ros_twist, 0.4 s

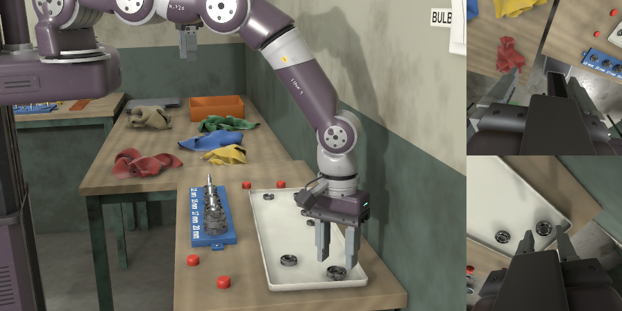R 465 -487 41, 0 0 -100, 61 -79 0, 43. L 361 248 332, 0 1 -100, 0 -100 -1, 94. Base. Camera 82 -1241 473, 25 93 -28, 96 -27 -4

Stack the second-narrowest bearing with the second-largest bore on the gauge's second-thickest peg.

right_twist: {linear: {x: -0.001, y: 0.002, z: -0.050}, angular: {x: 0.00, y: 0.00, z: 0.00}}
right_gripper: {position: 0.043}
left_twist: {linear: {x: 0.000, y: 0.000, z: 0.000}, angular: {x: 0.00, y: 0.00, z: 0.00}}
left_gripper: {position: 0.094}
cmd_vel: {linear: {x: 0.000, y: 0.000}, angular: {z: 0.000}}
